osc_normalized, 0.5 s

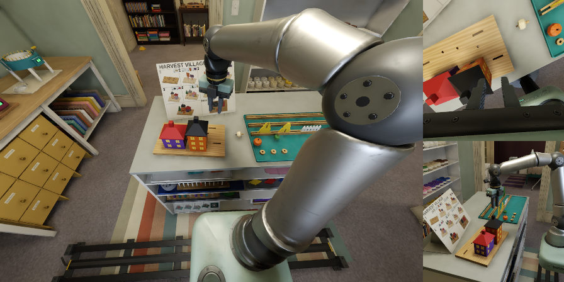R 454 118 232, 0 1 -100, -40 -92 0, 26. Base. Head -2 51. Camera 8 148 589, 62 -2 -78, -3 -100 0

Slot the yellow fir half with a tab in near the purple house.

[0.109, -0.528, -0.171, -0.007, 0.001, -0.560, 0.53, 0.000, 0.000, 0.000, 0.000, 0.000]
